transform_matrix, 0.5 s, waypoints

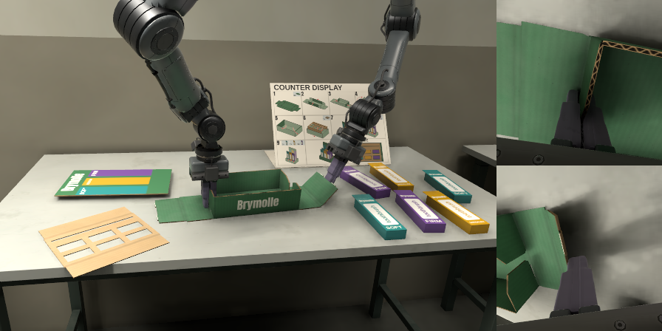R 101 -136 48, 23 35 -91, -50 -76 -42, 0. L 294 163 15, 1 0 -100, -55 -84 0, 6. Base. Camera -410 855 481, 60 -72 -34, -76 -65 3
right matrix: 0.837 -0.498 0.227 0.101 -0.547 -0.759 0.354 -0.136 -0.004 -0.420 -0.907 0.048; gripper: 0.000
left matrix: 0.838 -0.546 0.007 0.294 -0.546 -0.838 0.001 0.163 0.005 -0.004 -1.000 0.015; gripper: 0.006
base: 0.000 0.000 0.000

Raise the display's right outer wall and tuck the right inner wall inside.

right matrix: 0.839 -0.531 0.119 0.113 -0.544 -0.816 0.194 -0.121 -0.006 -0.228 -0.974 0.050
left matrix: 0.839 -0.543 0.004 0.292 -0.543 -0.839 -0.003 0.160 0.005 0.000 -1.000 0.008; gripper: 0.005
